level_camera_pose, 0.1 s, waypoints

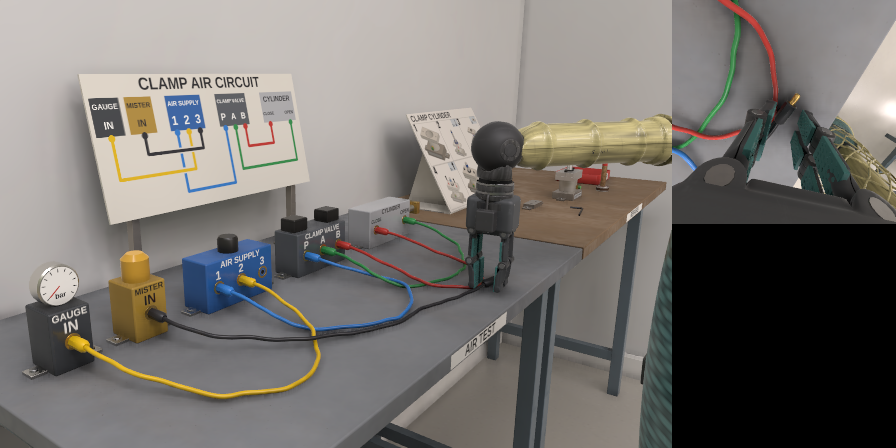R 273 352 1009, 0 100 1, 86 0 -52, 32. Camera 377, 0 25 97, 100 0 0
R568588502500600501586500448032

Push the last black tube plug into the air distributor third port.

R568588502499600501585502447032
